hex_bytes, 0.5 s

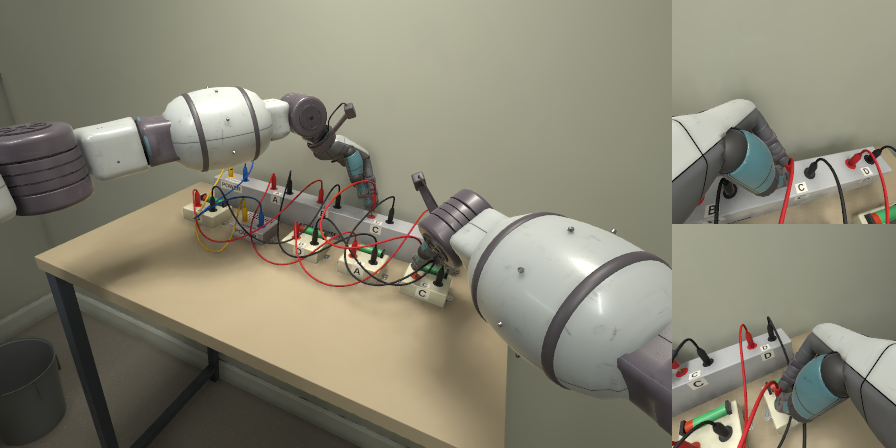R 220 406 624, -31 81 50, 89 6 45, 0, tips 19 45 153, 25 70 156, 9 56 78. L 119 362 806, 49 81 -32, -39 -13 -91, 0, tips 16 -48 153, 24 -72 157, 9 -56 78. Base. Camera 483, 5 48 88, 99 -11 0

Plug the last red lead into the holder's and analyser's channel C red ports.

7C980284E800800800FFF8028267F48037CD7EE8008008007CA7F884B800800800FFF800800800800800800800800800800800800
